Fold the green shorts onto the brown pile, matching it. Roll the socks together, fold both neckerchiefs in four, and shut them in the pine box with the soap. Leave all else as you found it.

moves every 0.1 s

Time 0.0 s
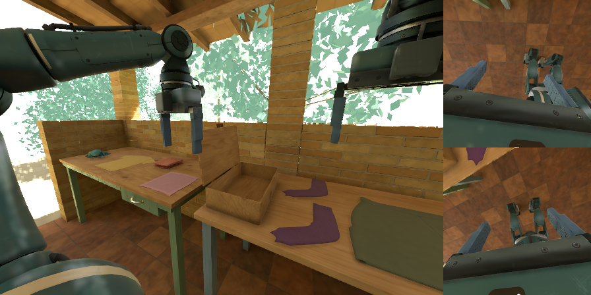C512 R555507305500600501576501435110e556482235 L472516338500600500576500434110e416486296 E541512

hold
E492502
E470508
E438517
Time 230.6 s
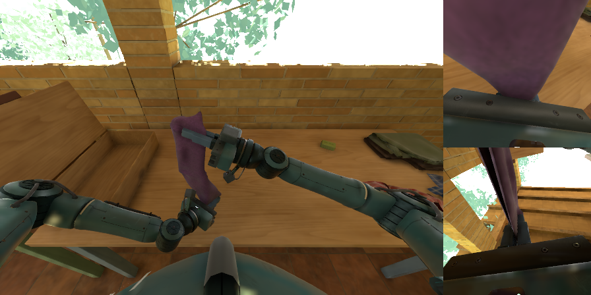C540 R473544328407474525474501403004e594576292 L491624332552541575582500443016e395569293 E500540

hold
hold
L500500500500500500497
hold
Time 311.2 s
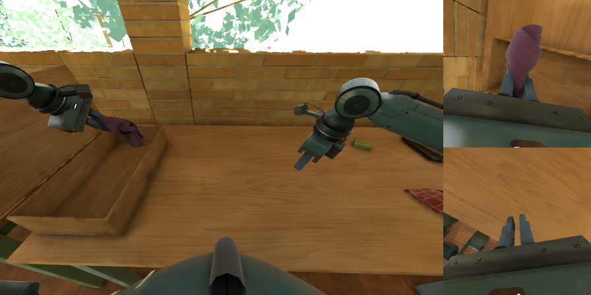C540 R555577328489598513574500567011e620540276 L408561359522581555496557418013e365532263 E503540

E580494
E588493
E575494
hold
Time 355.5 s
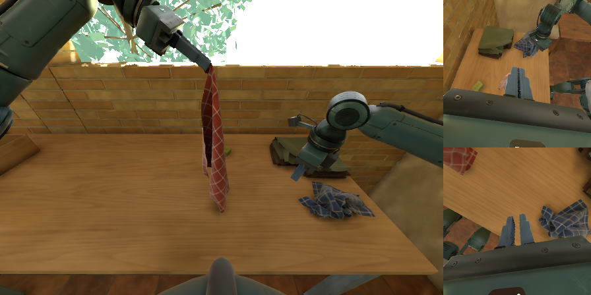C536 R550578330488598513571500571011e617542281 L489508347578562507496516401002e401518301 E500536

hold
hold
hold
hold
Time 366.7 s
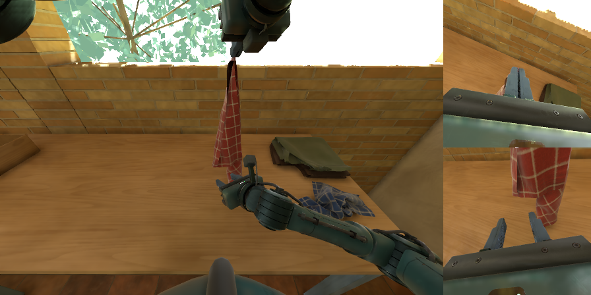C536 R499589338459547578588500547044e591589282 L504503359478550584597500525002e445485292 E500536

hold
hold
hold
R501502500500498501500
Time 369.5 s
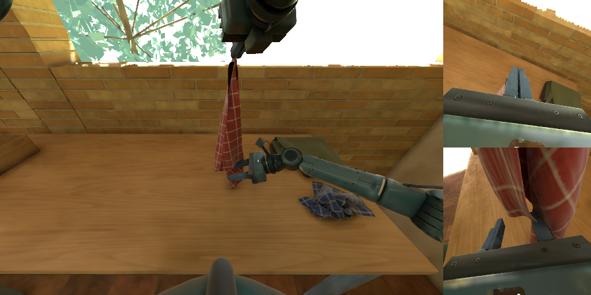C536 R502596353411543516518500598050e604564290 L504503353478550584597500525002e443483290 E500536

R500499513 L500500489
R500499510 L500500492
R500500506 L500500495
hold
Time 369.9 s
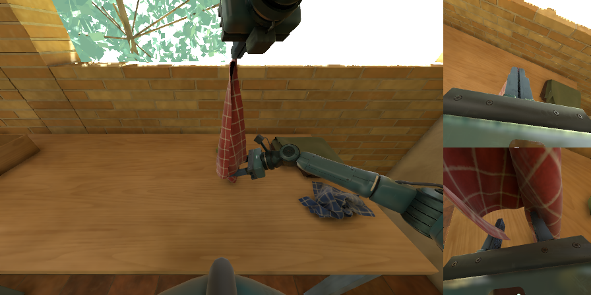C536 R502596357411542516518500598050e602565292 L504503349478550584597500525002e443482289 E500536

hold
hold
hold
hold
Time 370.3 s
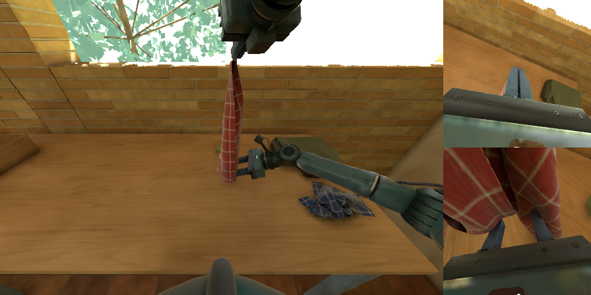C536 R502596357411542516518500598050e602565292 L504503349478550584597500525002e443481289 E500536

hold
hold
hold
hold
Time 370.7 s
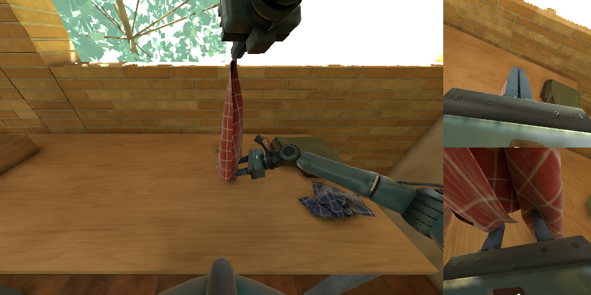C536 R502596357411542516518500598050e602565292 L504503349478550584597500525002e443481289 E500536

hold
hold
hold
hold
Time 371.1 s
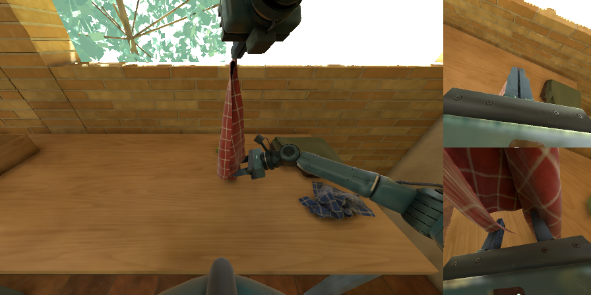C536 R502596357411542516518500598050e602565292 L504503349478550584597500525002e443481289 E500536

hold
hold
hold
hold
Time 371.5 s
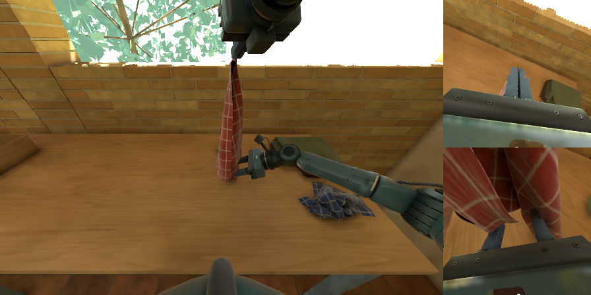C536 R502596357411542516518500598050e602565292 L504503349478550584597500525002e443481289 E500536

hold
hold
hold
hold
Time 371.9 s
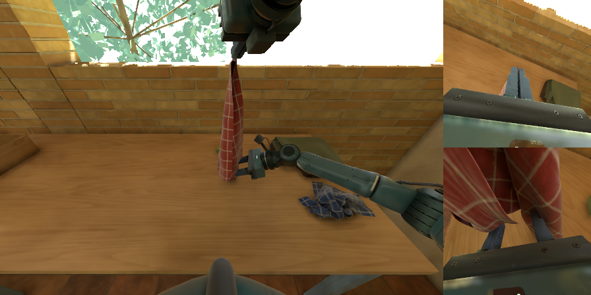C536 R502596357411542516518500598050e602565292 L504503349478550584597500525002e443481289 E500536

hold
hold
hold
hold
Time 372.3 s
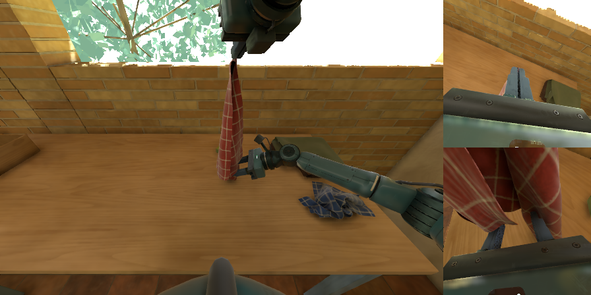C536 R502596357411542516518500598050e602565292 L504503349478550584597500525002e443481289 E500536

hold
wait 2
R502499500500498501500
R504499500500496501500
R506499499500493502500
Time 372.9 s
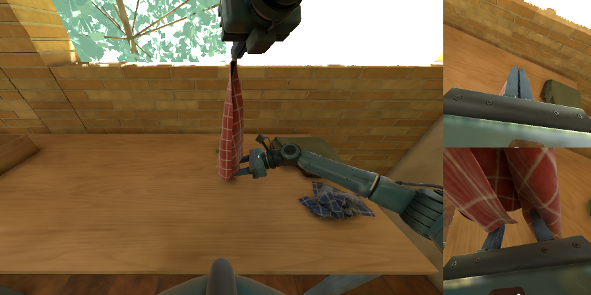C536 R504595357410542513514500599050e602565292 L504503349478550584597500525002e443481289 E500536

R508499499500490502500e495502503
R509498499499488502500
R508496499500487502500
R507495498500487503500
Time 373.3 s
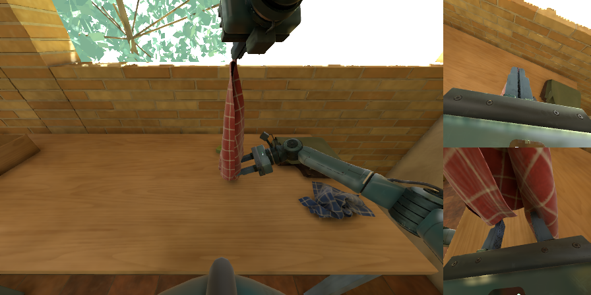C536 R507594356408538496496500600050e599566294 L504503349478550584597500525002e443482289 E500536

R506494497500487503500
R504493497500487503500
R502493498500489503500
R500492498500493502500
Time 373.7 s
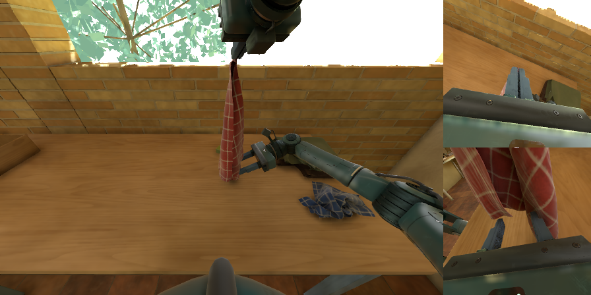C536 R509591355408534480479500598050e593567298 L504503349478550584597500525002e443482289 E500536

R499490499
R499489500
R498489500
R498491500
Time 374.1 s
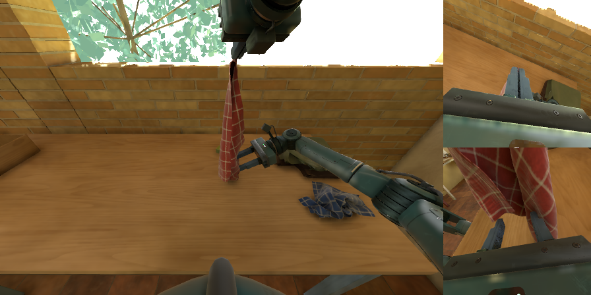C536 R508587355408534479478500598050e593565299 L504503349478550584597500525002e443482289 E500536

R498493499
Re502495501
R499499500
hold
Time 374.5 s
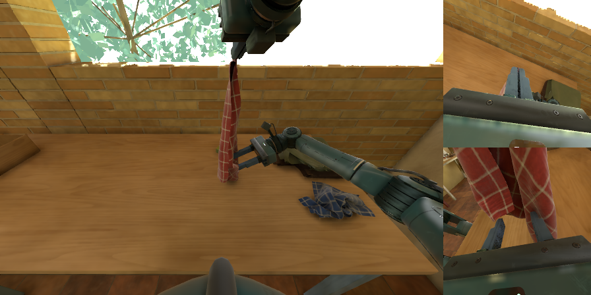C536 R508585355408534479478500598050e593563299 L504503349478550584597500525002e443482289 E500536

hold
hold
hold
hold
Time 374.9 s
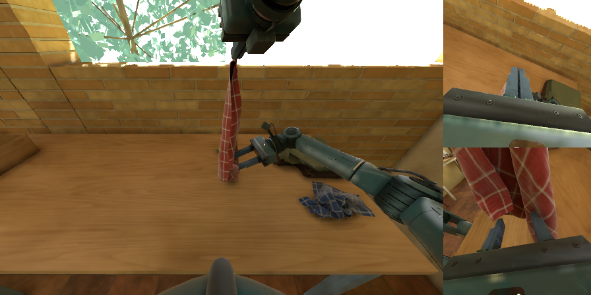C536 R508585355408534479478500598050e593564299 L504503349478550584597500525002e443482289 E500536

hold
hold
hold
hold
hold
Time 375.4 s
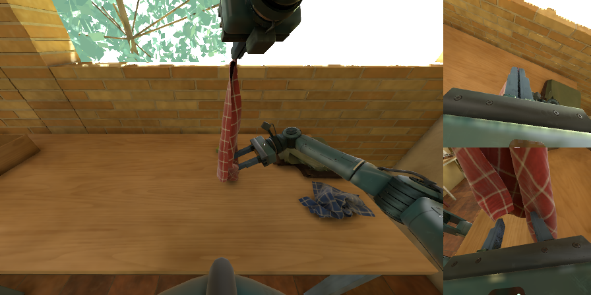C536 R508585355408534479478500598050e593564299 L504503349478550584597500525002e443482289 E500536

hold
hold
hold
R502502499500501499500
R504504498
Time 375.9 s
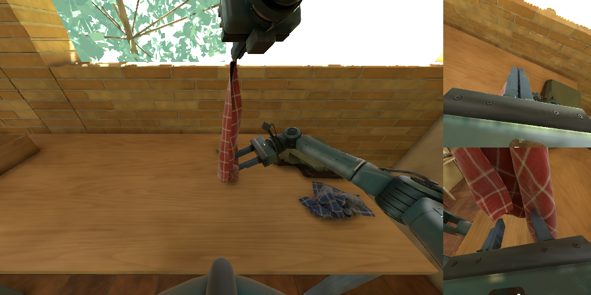C536 R508586354408535480479500598050e593564299 L504503349478550584597500525002e443482289 E500536

R506508495500502499500
R508510494500504500500
R509511492500505499500
R509511490500505499500
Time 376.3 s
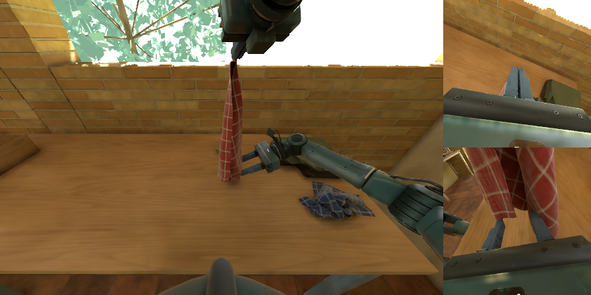C536 R511590351408536485484500599050e598565295 L504503349478550584597500525002e443482289 E500536

R507511490500504499500
R505510489500504499500
R503508489500505499500
R501506488500505499500
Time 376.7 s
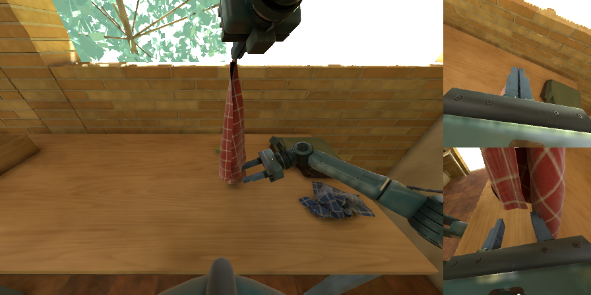C536 R513594347408537492492500600050e604567289 L504503349478550584597500525002e443482289 E500536

R499504485500505499500 L500500500501501500500
R497503483500505500500 L500500500501503500500
R496503481500505500500 L500500500500503499500
R495503481500504500500e512496487 L500500500499503500500
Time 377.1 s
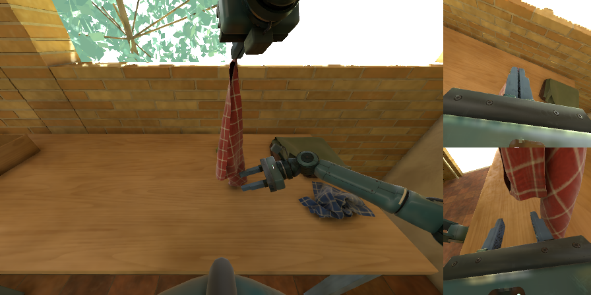C536 R512596340407538499499500600050e610567283 L504503349481550585598500522002e441482289 E500536

R494502482500504500500 L500500500500503500500
R493502484500505500500 L500500500500502500500
R492502487500505500500 L500500500500502500500
R492501493500504500500 L500500500500503500500
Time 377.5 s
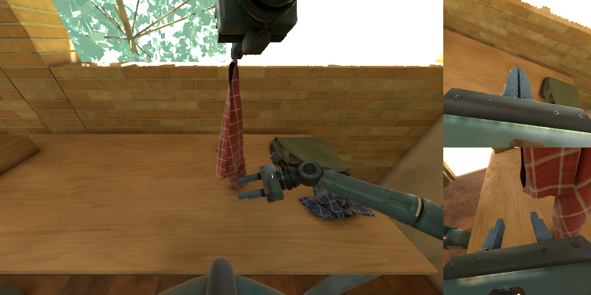C536 R509597333408538506506500600050e613566279 L504503349484550585598500518002e439482289 E500536

R489501498 L500500500500506500500
R484501500500501500500 L500500500500509500500
R482500502 L500500500500510500500
R483500504 L499500500500511500500
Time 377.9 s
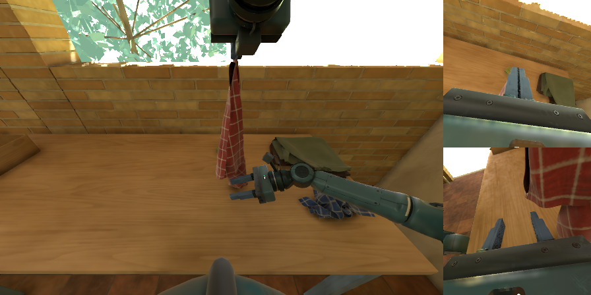C536 R502597334408538507508500600050e611566281 L504503349495550587600500505002e434483290 E500536

R488501505 L500500500500512500500
R493500508 L500500500500512500500
R497499512e494499508 L500500500500513500500e480506500
R498499516e493500509 L500499500500513500500
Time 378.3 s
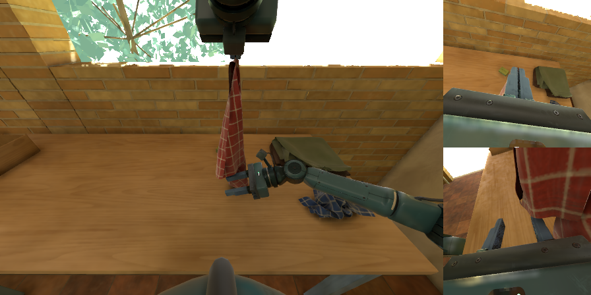C536 R499597338408538507508500600050e608567285 L504503349512550586599500487002e425485291 E500536

R499500519e491501509 L500500500500514500500
R499499520e490501509 L500500500500514500500
R499499520e490501509 L500500501500514500500
R500499518e490502509 L500500500500514500500
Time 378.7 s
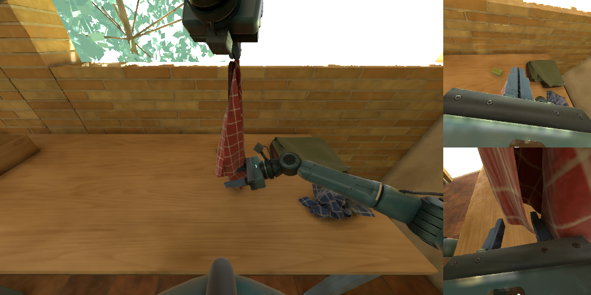C536 R499596346408538507507500600050e604568289 L504503349529550582594500466002e416489292 E500536

R500499518e491501508 L500500500500514500500
R500499517e491501508 L500500500500514499500
R500499515e492501507 L500500500500513499500
R500499513e493500506 L499500500500511500500
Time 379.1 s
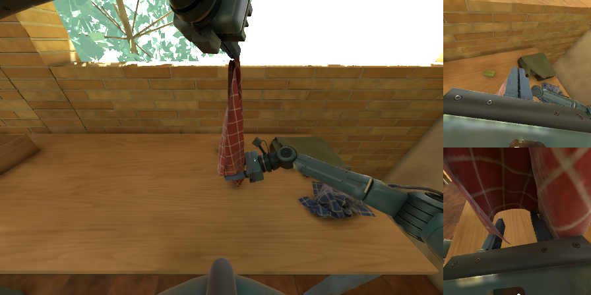C536 R499596353408538507507500600050e600568292 L504503349545550574586500449002e409495293 E500536

R501499510 L500500500500509500500
R500500507 L500500500500506500500
hold
R500500501
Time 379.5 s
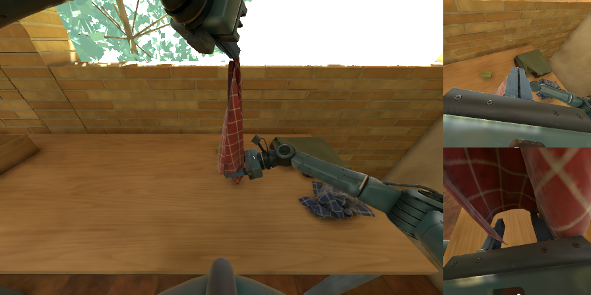C536 R499596355408538507507500600050e598568294 L504503349550550571582500443002e406497293 E500536

hold
hold
hold
hold
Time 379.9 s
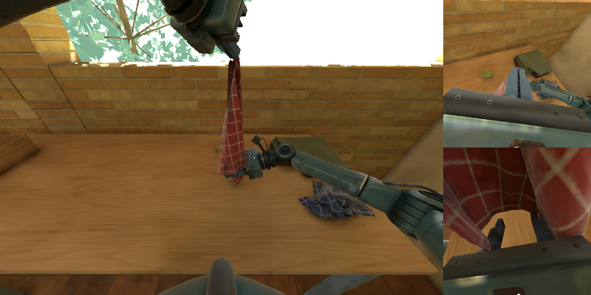C536 R499596355408538507508500600050e598568294 L504503349550550571582500443002e406497293 E500536

hold
hold
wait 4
R502500499500500500504
R504500498500500500512
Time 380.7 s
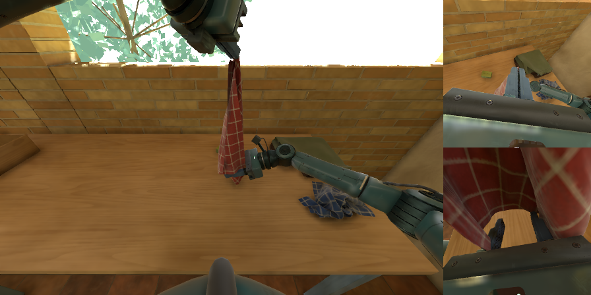C536 R499596355408538507508500600053e598568294 L504503349550550571582500443002e406497293 E500536

R506500496
R508499495500500500508
R508499495
R508499495500500500510
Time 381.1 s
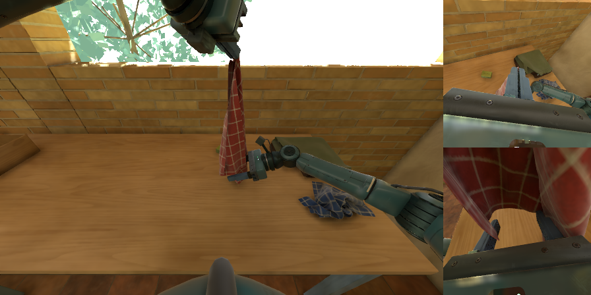C536 R502596354408538507508500600070e601568291 L504503349550550571582500443002e406497293 E500536

R508499494
R508498494500500500511
R507496494
R506495494500500500506
